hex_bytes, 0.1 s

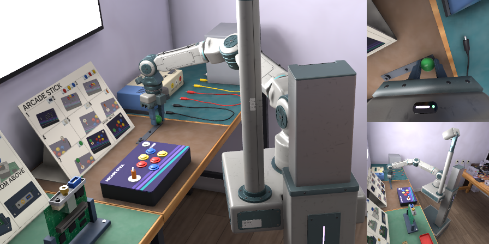R -176 843 1807, 1 100 1, 68 -1 73, 33. Base. Camera 867, -4 43 90, 100 9 0

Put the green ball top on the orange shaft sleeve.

7F37F976C800800800BCD800800800
